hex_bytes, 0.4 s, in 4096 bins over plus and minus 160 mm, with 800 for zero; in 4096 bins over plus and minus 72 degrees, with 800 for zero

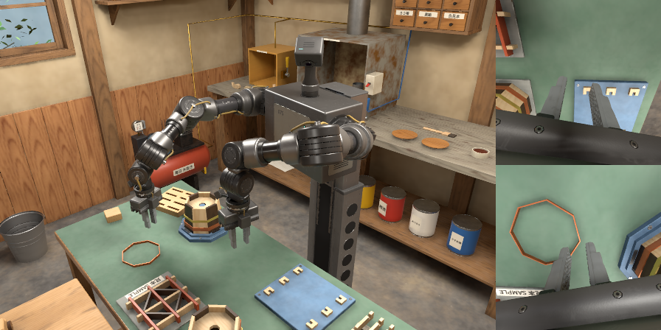R -379 820 1181, 1 100 0, 51 -1 86, 22. L -49 745 961, 0 100 0, 87 0 50, 32. Base. Camera 920, -2 45 89, 100 3 0

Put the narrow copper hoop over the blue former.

7FE7FEA588058007FBCD77648047F88018047E2B47800800800
